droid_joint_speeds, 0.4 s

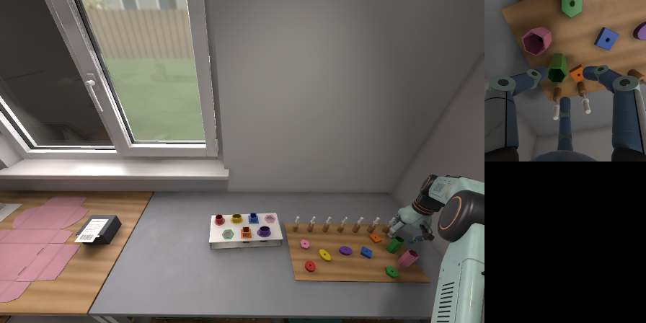R joints 38 58 58 4 61 -85, 512 -406 128, -1 2 -100, 70 71 1, 55, tips 0 -36 147, 31 18 147, -31 18 147. Torso joints 310. Base. Camera 57 213 799, 81 3 -58, 4 -100 0

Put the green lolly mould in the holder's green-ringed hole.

[0.04, 0.08, -0.10, 0.00, 0.03, -0.04, 0.61, 0.000, 0.000, 0.000, 0.000, 0.000, 0.000, 0.000, 0.000, 0.000, 0.000, 0.000, 0.000, 0.000]
